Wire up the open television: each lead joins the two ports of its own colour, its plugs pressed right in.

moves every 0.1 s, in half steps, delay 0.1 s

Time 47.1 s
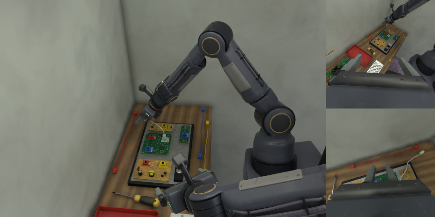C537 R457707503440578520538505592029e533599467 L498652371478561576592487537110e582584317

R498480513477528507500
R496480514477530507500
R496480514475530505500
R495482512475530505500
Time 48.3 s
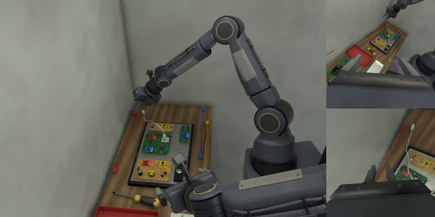C537 R454698514443580519580548535029e547602490 L498652372478561576592487537110e582584317

R498496523478530505500
R501496523477532504500
R501496523478532505500
R501498523480532504500
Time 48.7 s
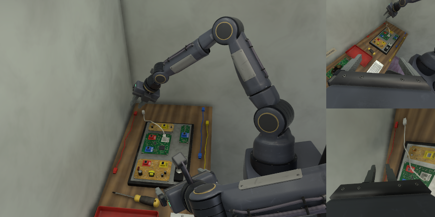C537 R454698518445581519583555508029e547603492 L498652372478561576592487537110e582584317

R500498524480532504500
R500498524478534505500
R501500526480534504500
R501500523480532504500
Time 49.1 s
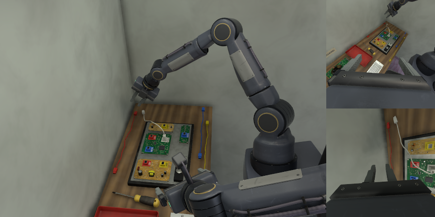C537 R453698524447582519580557479029e547604494 L498652372478561576592487537110e582584317

R501500523480532504500
R501500526480534504500
R501500523481534503500
R501500523483534504500
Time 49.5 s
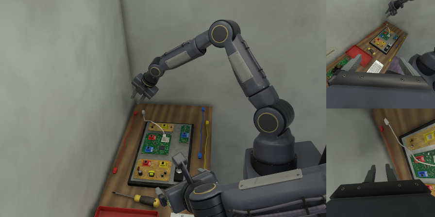C537 R453698529449584520570553452029e545606495 L498652372478561576592487537110e582584317

R501500526483534504500
R501502526481534506500
R501502526483534504500
R504504526484534503500
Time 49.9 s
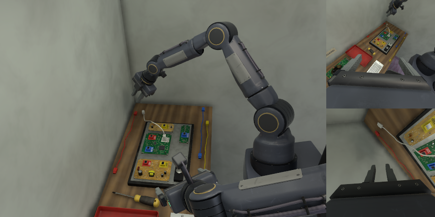C537 R453699535452585521553547429029e543608495 L498652372478561576592487537110e582584317

R502502524483534504500
R501504526483536504500
R502504527484536503500
R501504526484536503500
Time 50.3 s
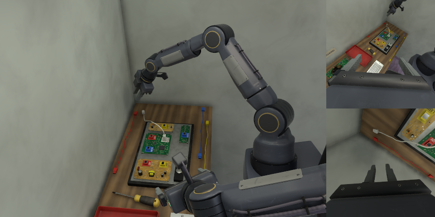C537 R453700540455587522531538413029e540611495 L498652372478561576592487537110e582584317

R501504526484536503500
R501504526487536503500
R502506527487536503500
R504508526487536503500
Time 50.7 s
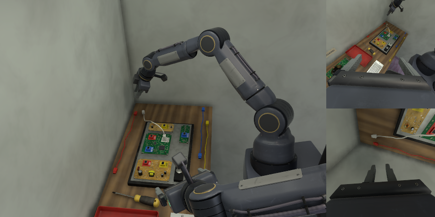C537 R452702546459588524505528404029e536614495 L498652372478561576592487537110e582584317

R504508526487536503500
R502508527487538503500
R502510527488536505500
R502512524490536503500
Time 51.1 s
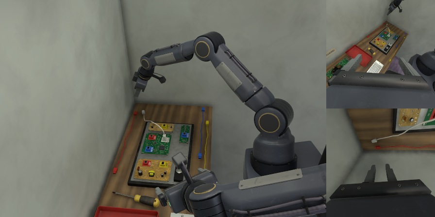C537 R453704552464590525479518404029e532618495 L498652372478561576592487537110e582584317

R505514525490538503500
R502514524491538505500
R505518525491538502500
R505520522491538502500
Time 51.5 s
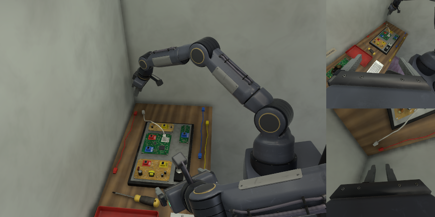C537 R453708558469591528452510413029e528623495 L498652372478561576592487537110e582584317

R506522519493538504500
R506522516495538504500
R506524513494538502500
R505528509494538502500
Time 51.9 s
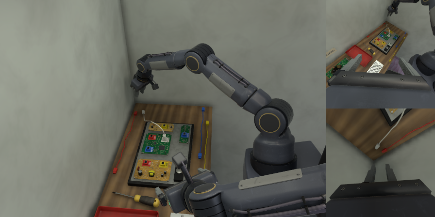C537 R454713562475592531430505429029e524630495 L498652372478561576592487537110e582584317

R506530508497538503500
R507532505500538503500
R508532503500538503500
R510536502500540503500
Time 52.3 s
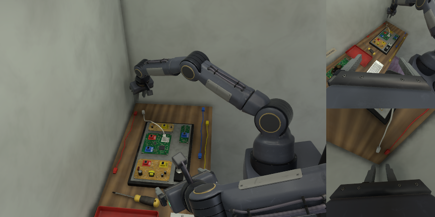C537 R455720564483592535413502452029e519637494 L498652372478561576592487537110e582584317

R507538502500536503500
R506544500500530503500
R508546501500524503500
R508538501500514500500
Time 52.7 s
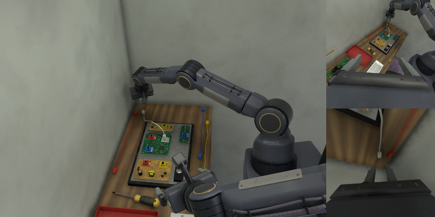C537 R456730564490592537403500475029e515646493 L498652372478561576592487537110e582584317

R506528500500508500500
R504514499
R503502500
hold
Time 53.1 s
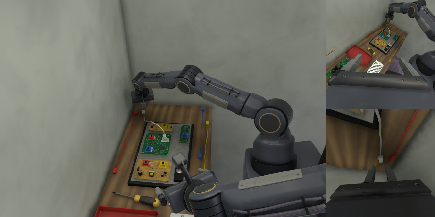C537 R457735565492592538402500480029e514651493 L498652372478561576592487537110e582584317

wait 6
R502496499
hold
hold
R503496497
hold
R502498499
R502510499504504502500
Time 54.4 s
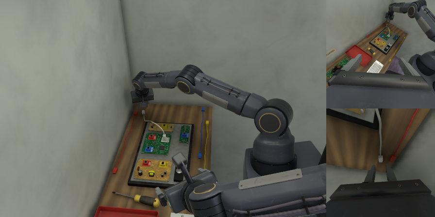C537 R457735565492592538402500480029e514651493 L498652372478561576592487537110e582584317

R502524499507506502500
R500538497507508502500
R500542497506506500500
R502532499503504500500
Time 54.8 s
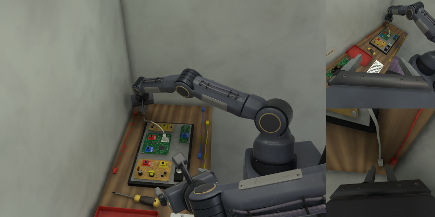C537 R456741565493591542401500484029e513654492 L498652372478561576592487537110e582584317

R502520499
hold
hold
hold
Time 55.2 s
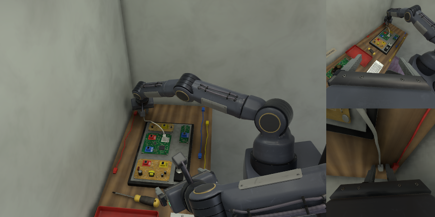C537 R456745565494590542401500485029e512659491 L498652372478561576592487537110e582584317

hold
hold
hold
hold
R502498499501500502471
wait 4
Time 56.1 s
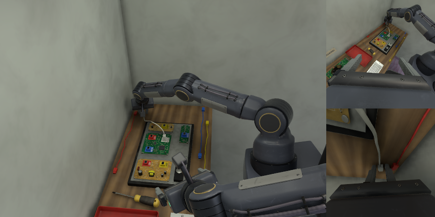C537 R456745565493590543401500485018e512659491 L498652372478561576592487537110e582584317

hold
hold
hold
R505484496
R506468492498502501500
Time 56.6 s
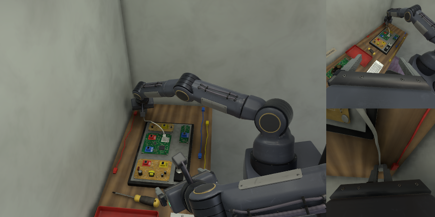C537 R456745565493590543401500485014e512659491 L498652372478561576592487537110e582584317

R506446482498508507500
R508432469495514512500
R516424454492518518500
R524430445488522520500
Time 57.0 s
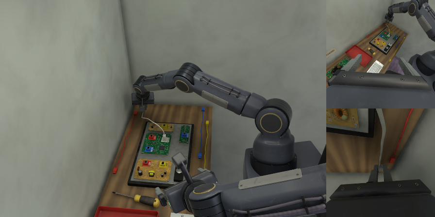C537 R457734560490591541401493492014e513646488 L498652372478561576592487537110e582584317

R529440436488526523500
R532456430488528523500
R536464425487528524500
R537470423487528524500
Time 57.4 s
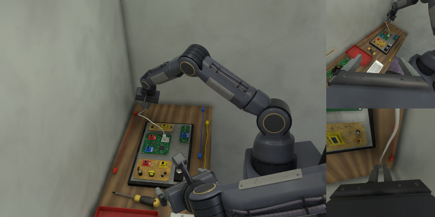C537 R463723547482591536404476512014e517624482 L498653372478561576592487537110e582584317

R538478428487528524500
R535482430485528523500
R534482432485526523500
R535484433485526523500
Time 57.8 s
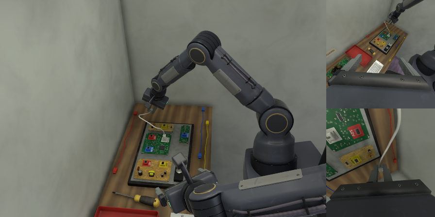C537 R470718531472591532414461534014e525610475 L498652372478561576592487537110e582584317

R535486433484526524500
R533488435484526524500
R532490439484526524500
R532490439483526523500
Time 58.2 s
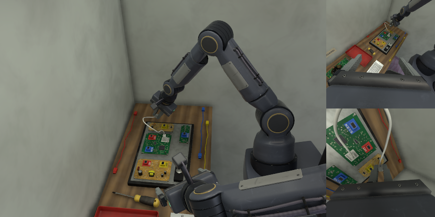C537 R477716518462588528431452554014e534601473 L498652372478561576592487537110e582584317

R532492441481524524500
R530494443481524524500
R531494444481524524500
R530496446480522523500
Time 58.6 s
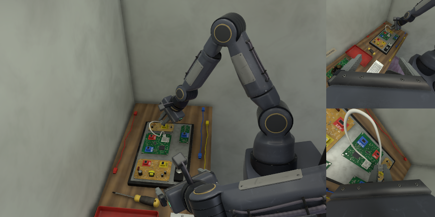C537 R483714505451584525452450572014e545596478 L498652372478561576592487537110e582584317

R528498447480522523500
R528500447478522524500
R528502447477522525500
R528504450475520524500
